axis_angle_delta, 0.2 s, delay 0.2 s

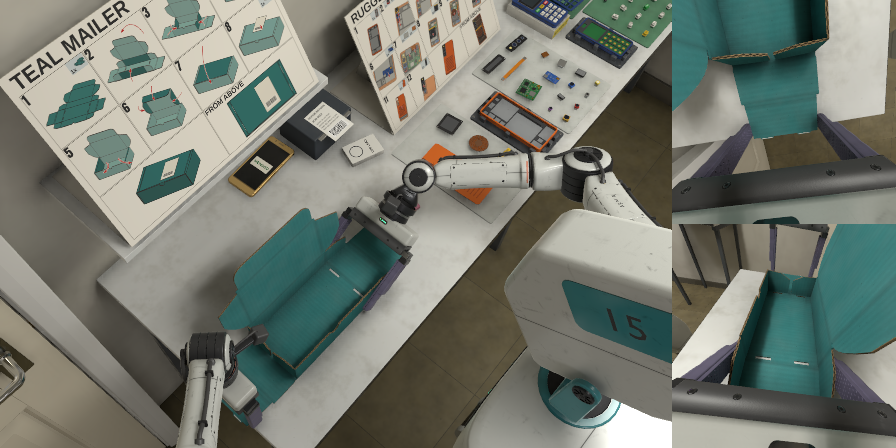R 496 -43 837, 0 82 -57, 100 1 0, 125. L 494 263 832, 0 1 -100, -100 0 0, 113. Base. Camera 134 371 2100, 32 -35 -88, -73 -68 0

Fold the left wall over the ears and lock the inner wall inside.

right position: 0.0 0.0 -0.2; rotation: -0.90 -0.23 -0.37 0.1; gripper: 12.1
left position: 0.0 -0.6 3.0; gripper: 10.4
base: 0.0 0.0 0.0
